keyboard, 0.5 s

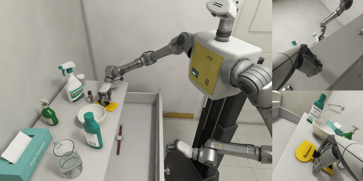R -222 791 938, -1 99 -17, -47 -15 -87, 11, tips 17 35 122, 17 74 124, 7 49 68, -11 46 60. L 186 919 652, -64 71 31, 64 71 -30, 0, tips 17 -42 134, 25 -52 135, 7 -54 135, -11 -56 131. Camera 984, -1 59 81, 100 2 0

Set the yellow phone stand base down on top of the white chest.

R> a1 r13 z10 thumb -2 -10 0 index -1 8 0 middle 0 0 3 ring 0 -1 2 L> a21 w2
